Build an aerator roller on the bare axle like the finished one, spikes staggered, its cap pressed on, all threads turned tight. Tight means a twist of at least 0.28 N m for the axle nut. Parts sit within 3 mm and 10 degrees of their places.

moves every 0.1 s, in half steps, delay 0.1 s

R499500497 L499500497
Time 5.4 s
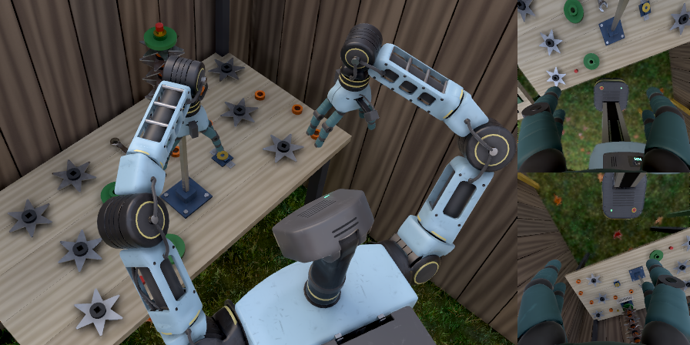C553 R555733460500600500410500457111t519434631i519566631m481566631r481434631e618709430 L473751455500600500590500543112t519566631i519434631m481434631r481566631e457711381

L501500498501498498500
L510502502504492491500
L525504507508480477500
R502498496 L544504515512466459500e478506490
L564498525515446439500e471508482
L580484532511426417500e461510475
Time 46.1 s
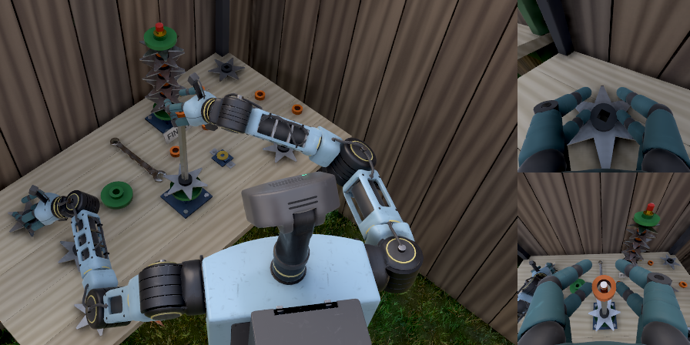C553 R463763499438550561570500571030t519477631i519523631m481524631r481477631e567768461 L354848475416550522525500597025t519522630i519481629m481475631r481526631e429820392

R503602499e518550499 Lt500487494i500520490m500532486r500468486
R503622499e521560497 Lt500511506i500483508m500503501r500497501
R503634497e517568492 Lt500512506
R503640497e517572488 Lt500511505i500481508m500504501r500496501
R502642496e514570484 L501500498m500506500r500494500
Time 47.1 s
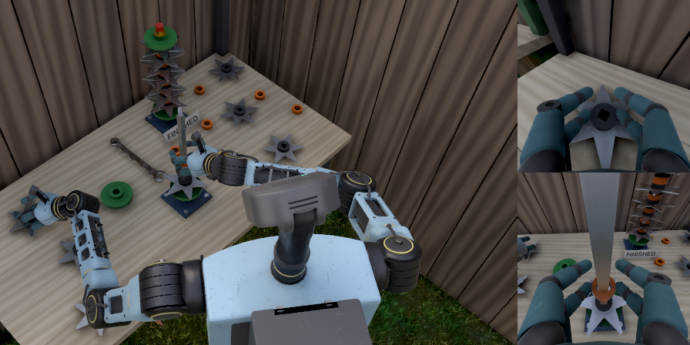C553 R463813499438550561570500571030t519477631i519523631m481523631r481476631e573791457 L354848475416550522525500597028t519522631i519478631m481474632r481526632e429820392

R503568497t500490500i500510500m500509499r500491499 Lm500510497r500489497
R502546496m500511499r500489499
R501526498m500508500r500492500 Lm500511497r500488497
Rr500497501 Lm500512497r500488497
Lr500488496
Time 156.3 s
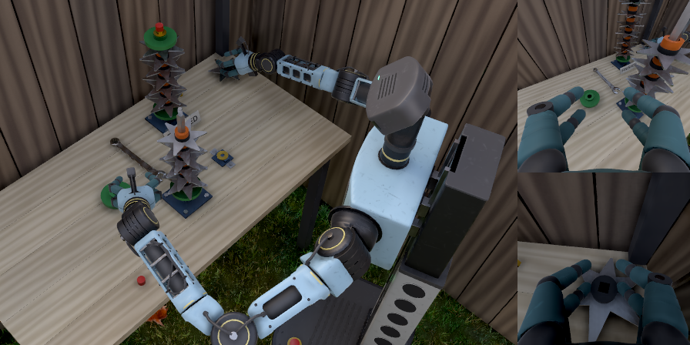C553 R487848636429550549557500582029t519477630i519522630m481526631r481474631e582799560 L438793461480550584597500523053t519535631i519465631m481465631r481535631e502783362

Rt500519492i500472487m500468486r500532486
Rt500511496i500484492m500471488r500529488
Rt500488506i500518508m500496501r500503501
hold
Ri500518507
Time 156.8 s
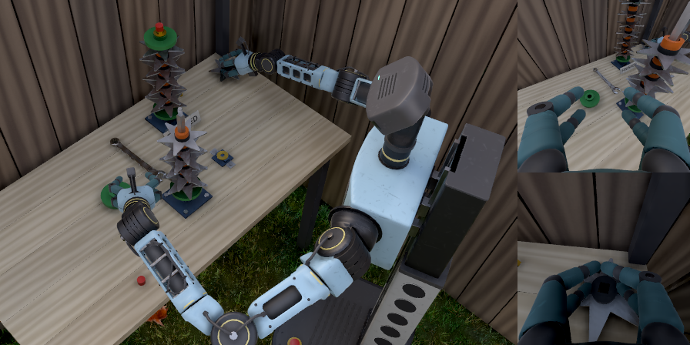C553 R487848636429550549557500582007t519485629i519508626m481526631r481475631e582799560 L438793461480550584597500523053t519535631i519465631m481465631r481535631e502783362

Rt500496501m500494500r500505500
Rm500493499r500506499
Rm500492499r500507499
Rm500491498
Rr500508498
Rm500490497r500509498
R501494498r500510498 L498504504500498500500
R501480498m500489497r500510497 L495514511500496500500
R502456495r500511497 L484532526500490500500
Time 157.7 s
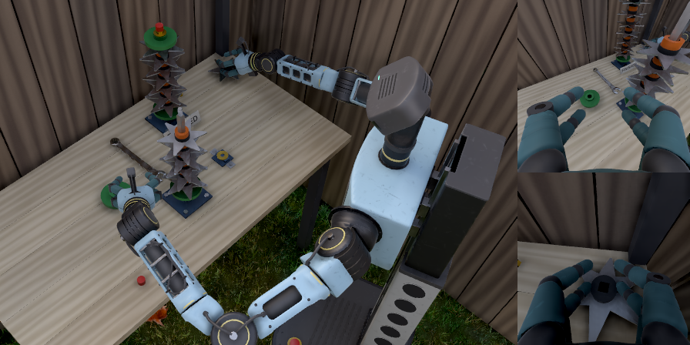C553 R487848636429550549557500582027t519478631i519522631m481525632r481474632e582799560 L438794461480550584597500523053t519535631i519465631m481465631r481535631e502783362

R503428488501496503500m500488497r500512497 L472552542500484500500
R505412469501490503500m500488496r500512497e559486529 L463568558500478500500
R508408449500480500500m500487496r500513496e569482532 L456582568500474500500
R510410425500470500500e578476531 L453590573500472500500
R512414407500462500500m500486496r500514496 L452594577500472500500
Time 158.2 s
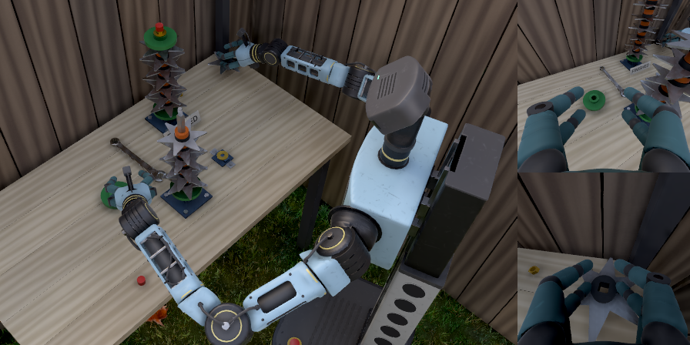C553 R488834631426550545551500586027t519478631i519522631m481525632r481475632e595797565 L430806471470550581594499535053t519535631i519465631m481465631r481535631e498789372

R511416393500456500500r500514496 L452594577499470502500
R512418387500454500500m500485495r500515495 L450594576499470502500
R512420387499454502500 L454590571501472503500e490526599
R512420387499454502500m500484495r500516495 L457588566501476503500
R512418387497454501500m500483495 L467576553499482502500
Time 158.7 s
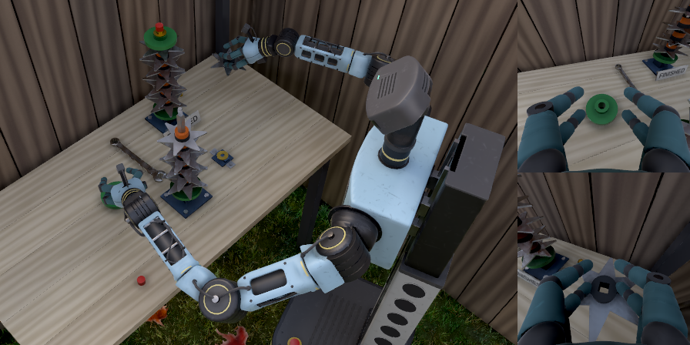C553 R490819612417550524528499596027t519478631i519522631m481525631r481475631e607792569 L420824486456550574586499551053t519535631i519465631m481465631r481535631e496795388

R512416387498452499500r500517495 L476562538499488502500
R509416388500452500500m500482495r500518495 L486540522
R508416387500452500500
R503416387499454502500m500481494r500519494
R496416388499454502500
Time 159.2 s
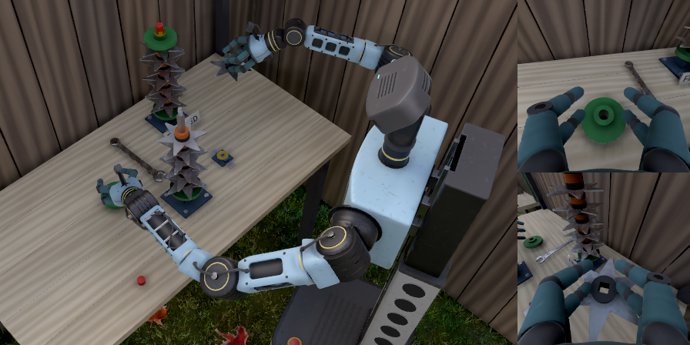C553 R492803589414550497496500600027t519478631i519522631m481525631r481475631e613785571 L415836494450550571582500558053t519535631i519465631m481465631r481535631e496797401

R491416390499454502500m500480494r500520494
R484416390500452500500
R479416392500452500500m500479494r500521494
R473416391499454502500m500479493
R470416392499454502500m500478493r500522493
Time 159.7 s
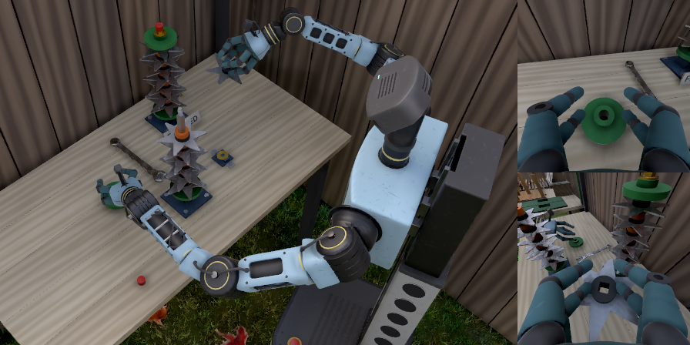C553 R489785564420551467462500592027t519478631i519522631m481525632r481475631e602785571 L414836494450550570581500558053t519535631i519465631m481465631r481535631e496798401

R468416393499454502500
R467418395500454500500r500523493
R465418394500456500500m500477492
R467418395500456500500r500523492
R468418393499456502500m500476492r500524492
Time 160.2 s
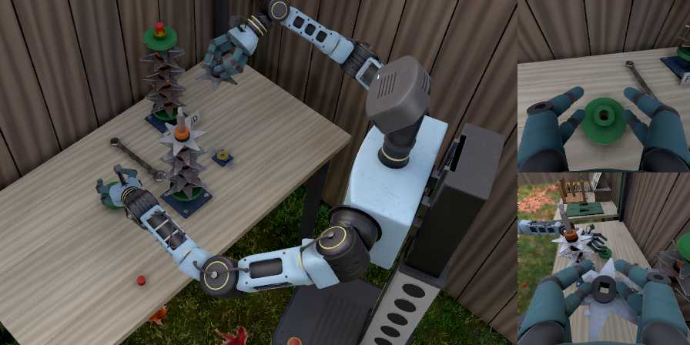C553 R482769542435550443435500576027t519478631i519522631m481525632r481475632e580781567 L414836494450550570581500558053t519535631i519465631m481465631r481535631e496798401

R469420396499458502500
R469424400499460502500m500475491r500525491e405440452
R474434413500466500500
R482450434502474501500m500474491
R490466458501482503500r500526491 L503498499
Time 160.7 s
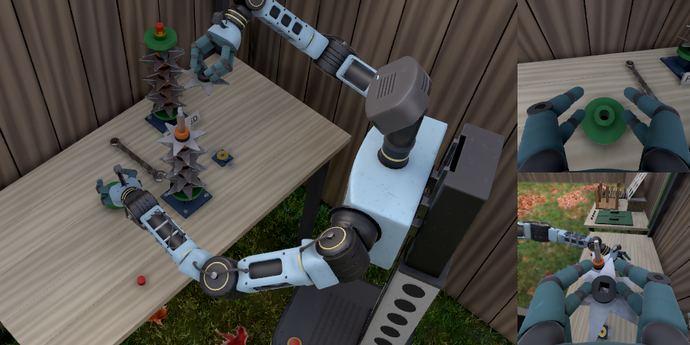C553 R476754522454550427416501554027t519478631i519522631m481525632r481475632e562770558 L414836493450550570581500558053t519535631i519465631m481465631r481535631e496798401

R497482479m500473490r500526490
Rr500527490
R501498498500500500500
R503498499m500472490r500528489
Rm500472489
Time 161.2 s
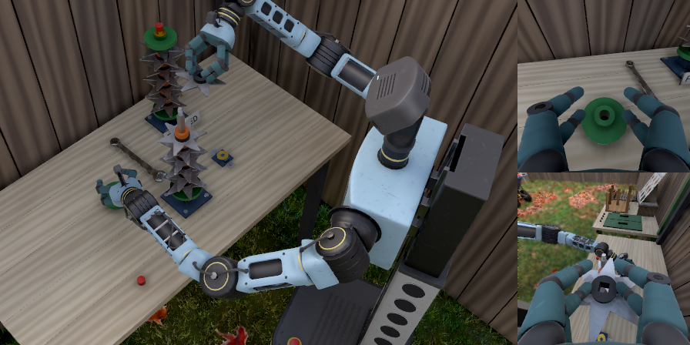C553 R475751518457550425413500549027t519478631i519522631m481525632r481475632e560768556 L414836494450550571581500558053t519535631i519465631m481465631r481535631e496798401

Rm500471489
Rr500529488
L503498497
Rm500470488
Rr500530487
Rm500469488
hold
Rm500469487r500531487
Rm500468487
R502498496r500531486 L503498499
R496498485m500467486r500532486 L500508504
R487498470 L497518512
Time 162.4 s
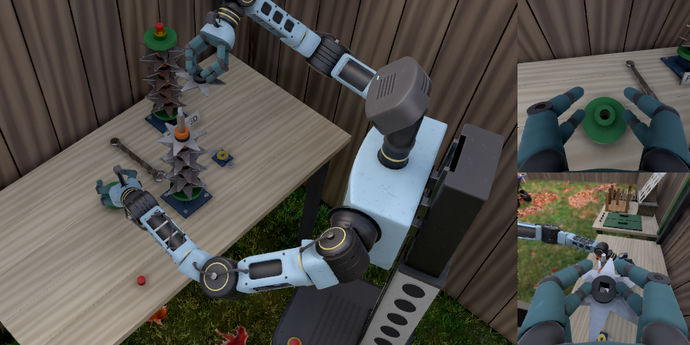C553 R474751518457550425413500549027t519478631i519522631m481525632r481476632e560768556 L414837493450550571581500558053t519535631i519465631m481465631r481535631e496798401

R475498449r500532485 L495532515
R465498431m500466485r500533485 L494540517
R458498419 L497542512
R457498417 L501534507t500494500i500506500m500506500r500494500
R463504428m500465484r500534484 L504522502t500488500i500512500m500512500r500488500
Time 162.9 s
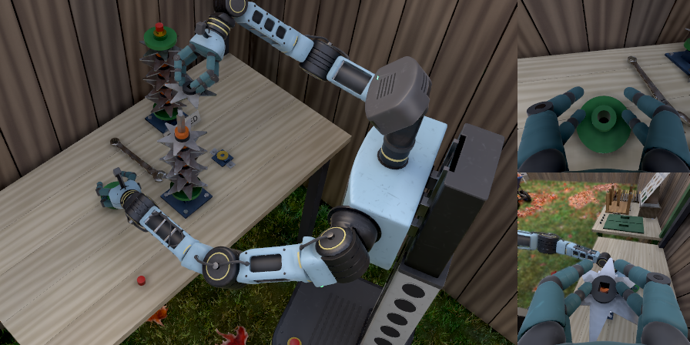C553 R467751505458550425413500549027t519478631i519522631m481525632r481476631e553767549 L412844497450550571582500558052t519534631i519466631m481466631r481535631e498799409

R473510444 Lt500488500i500512500m500512500r500488500
R484520467 Lt500497499i500506499m500506499r500494499
R496530485m500464483 Lt500489497i500518495m500518495r500483495
R500538496r500535483 Lt500483494i500527489m500528489r500473489
R502544501 Lt500480493i500530486m500533486r500467486
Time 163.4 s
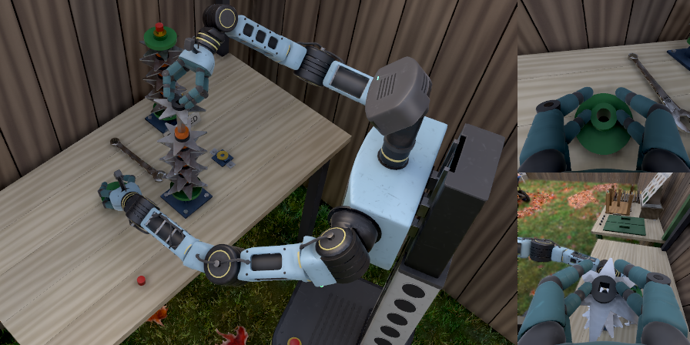C553 R463756497457550425413500549027t519478631i519522631m481525632r481476631e551769546 L413846497450550571582500558013t519516628i519487628m481477631r481524630e498800410

R503548499m500463483 Lt500489496i500517492m500528488r500471489
R503556499t500494500i500507500m500468485r500530485e515532511 Lt500513505i500481507m500501500r500498501
R504564500t500487500i500513500m500475488r500523488 Lt500513505m500501501r500497501
R504568502m500477489r500521489
R503560499m500479490r500520491 Lm500503500r500495500
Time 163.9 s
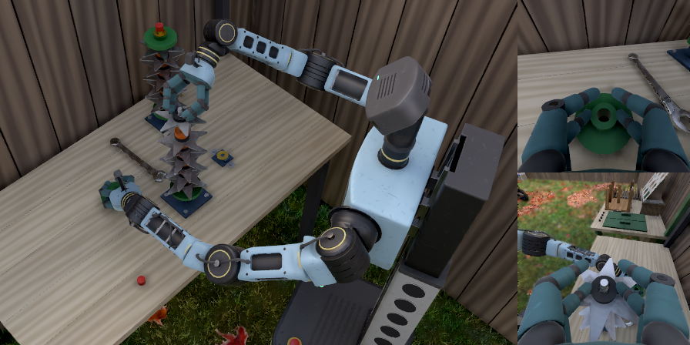C553 R463768497457550425413500549047t519468631i519531631m481525631r481475630e554776548 L412846497450550571581500558023t519521631i519481630m481475632r481525632e498799410

R503544499i500504500m500481491r500518492
R504526502m500482493r500516494 Lm500505499r500495499
Rm500484494r500514495 Lr500494499
Rm500486495r500513496 Lm500506499
Rm500488496r500511497
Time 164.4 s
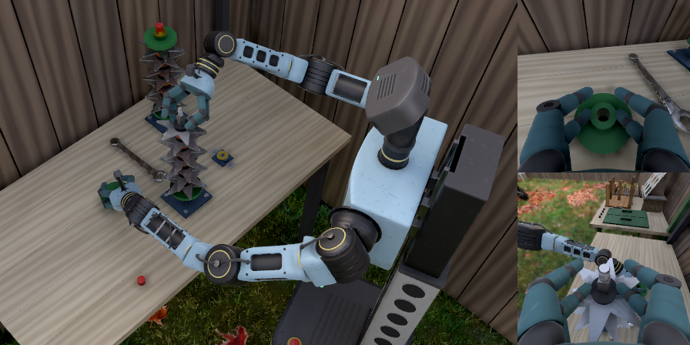C553 R463774497457550425413500549053t519465631i519535631m481525629r481475629e555780549 L412846496450550571581500558028t519522631i519478631m481475632r481524632e498799410

Rm500489496r500509497 Lm500507498r500493498
Rm500491497r500508498 Lm500508498
R507496508t500503500i500498500m500489497r500509498 L504492500r500492498
R513492519m500491498r500508499 L504476500m500509498
R526486540m500492499r500507499 L505452498r500492498
R541480565m500493499r500506499 L510422498m500510498r500491498
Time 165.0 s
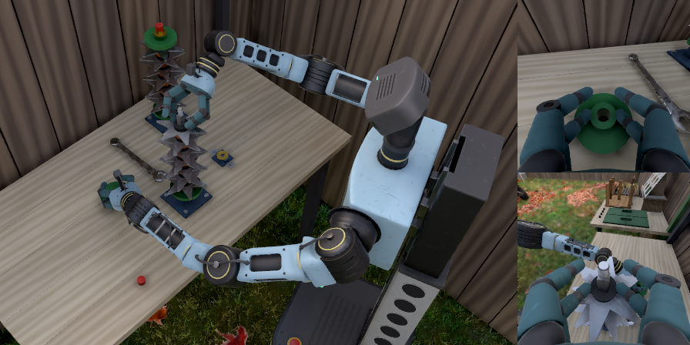C553 R464773499457550425413500549049t519468631i519533631m481524629r481475630e556780550 L412843496450550571581500558028t519522631i519478631m481475632r481524632e497799408

R550484578500504500500i500499500m500496500r500504500 L516400490500502500500e479470449
R551496576500510500500m500508502r500493502 L524386482500504500500m500511497e480466438
R547518565500520500500m500512502r500490502 L531380475500506500500r500490497e483464431
R542544552500530500500m500511502r500490501 L538372469500508500500m500511497
R539564540500540500500m500507501r500493501 L545368463500510500500m500512497r500489497
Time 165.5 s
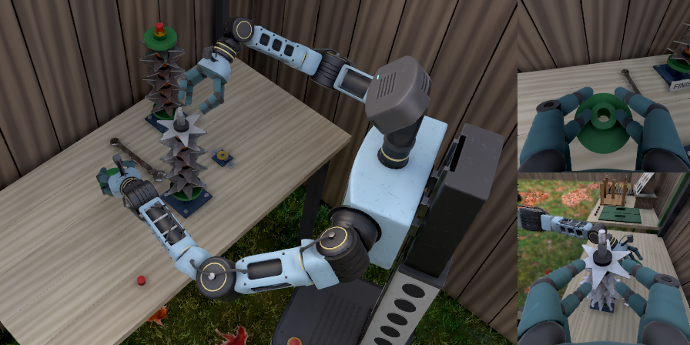C553 R473774514450550429418500558048t519468631i519533631m481528630r481472631e568784559 L417821493451550572583500556028t519522631i519478631m481476632r481524632e494793395

R536578532501546498500 L548364463500510500500
R534582527500548500500 L549364461500510500500
R533584524500548500500 L548362463500510500500m500513496r500488496
R533584524500548500500 L548364463500512500500e494450455
R533586524500548500500 L550364463500512500500r500487496
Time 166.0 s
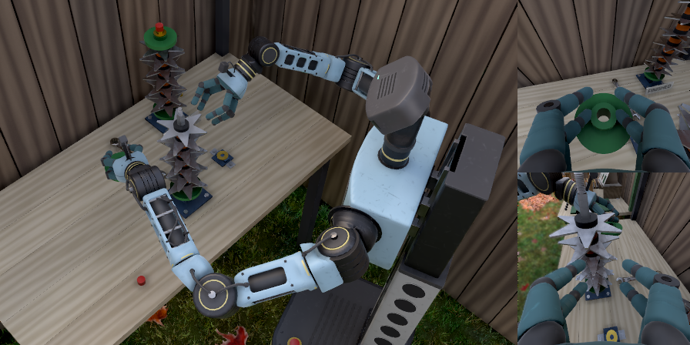C553 R479791521429550451443500582048t519468631i519533631m481532631r481468631e587792566 L426794485456550574586500551028t519522631i519478631m481476631r481524631e493784383

R533584524500548500500e572516511 L556366464501512498500m500513496
R532584521500548500500 L563370467501514498500m500514496r500486496
R532584521500548500500 L575376471500516500500
R532584521500548500500 L587382478500516500500r500485496
R531584523500548500500 L600392484500518500500
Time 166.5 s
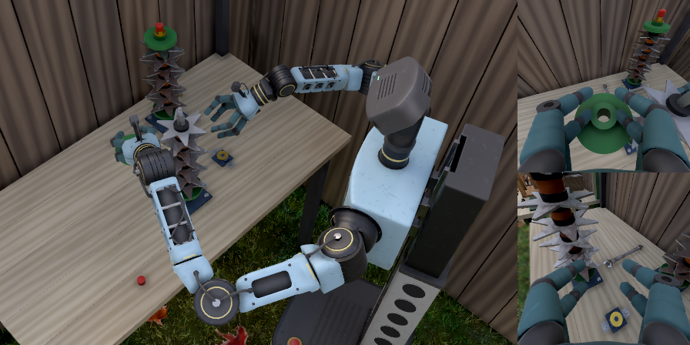C553 R485809527417550477474500597048t519468631i519533631m481532631r481468631e601797566 L439768479463550578590500543028t519522631i519478631m481476631r481524631e492775376

R530584525500550500500 L610402491500520500500m500515495
R530582525500550500500 L615414498500520500500r500484495
R530582525499550502500 L619428504500520500500e499472497
R528584526502548501500 L608444505500518500500m500516495e499474497
R521588525502546501500 L585460506501516498500r500483495
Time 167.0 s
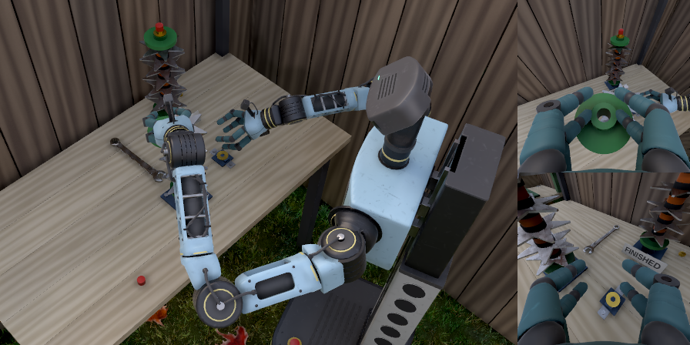C553 R490825532414550504504501600048t519468631i519533631m481532631r481468631e607806561 L460752478472550582595501533028t519522631i519478631m481476631r481524631e492770374

R512582521502538501500 L557474504501512498500
R500568513500524500500 Lr500482495
R496548509501514498500 Lm500517495
hold
R499510502 L504498500r500481494
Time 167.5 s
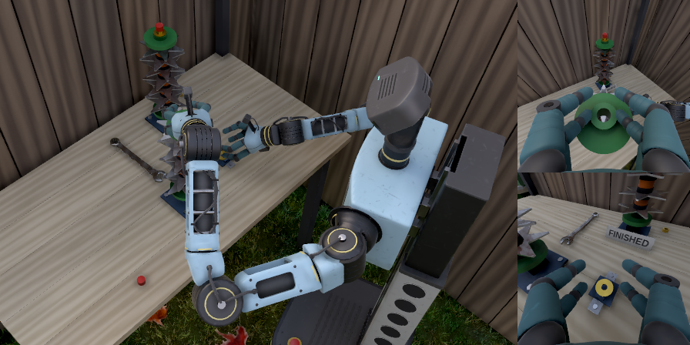C553 R491839536416550521525500597048t519468631i519533631m481532631r481468631e609817551 L469748479477550583596500527028t519522631i519478631m481476631r481524631e492768374

R502502501500500500500
Lm500518494
Lr500480494
R500500500 L502498501
R496510500e493498501 L499498513m500519494
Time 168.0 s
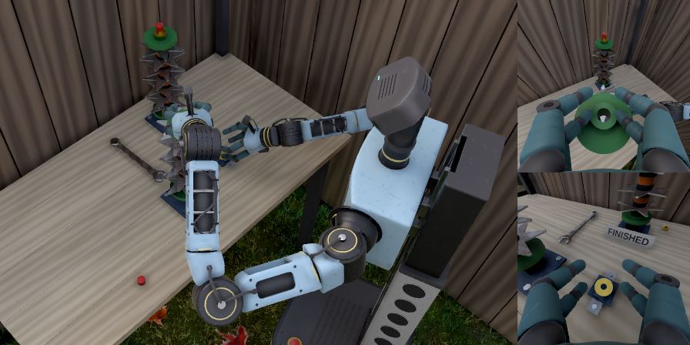C553 R491840536416550522525500597048t519468631i519533631m481532631r481468631e609817550 L469748479477550583596500527028t519522631i519478631m481476631r481524631e492768374

R488522501 L493498530
R483536503 L485500557r500479493
R482546505 L480500577m500520494
R488544503 L479500589
R497536503t500505500i500494500m500495500r500505500 L480502588
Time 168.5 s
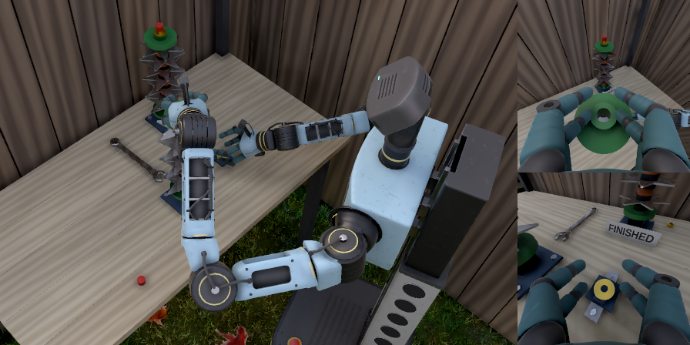C553 R488847537416550522525500597048t519468631i519533631m481532631r481468631e607819548 L466748491478551583596499526028t519522631i519478631m481476631r481524632e489767385

R500522500i500490500 L485510566m500521493
Rt500505500i500495500m500495500r500505500 L492522541r500478492
R503504499t500505500i500495500m500495500r500506500 L496530518
Rt500505500i500496500m500495500r500506500 L500538504
Rt500503499i500494499m500495499r500506499 L502542501m500522492
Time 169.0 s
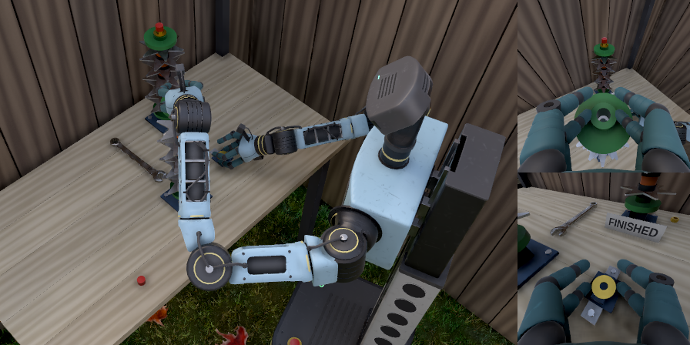C553 R488850537416550522525500597033t519476631i519525631m481525631r481475631e607820547 L463753500477550583596500527028t519522631i519478631m481476632r481524631e488768392

Rt500510497i500483495m500484495r500516495 L503544499t500507500i500493500m500516494r500484494
Rt500504499i500495499m500494499r500507498 L501544498t500513501i500487501m500508496r500492496
Rt500508498i500490497m500487496r500514496 L501542498t500512500i500488500m500506496r500494496
Rt500496502i500508503m500500501r500500501 L503540499m500504497r500496497
Ri500508502 L503534499m500502498r500497498
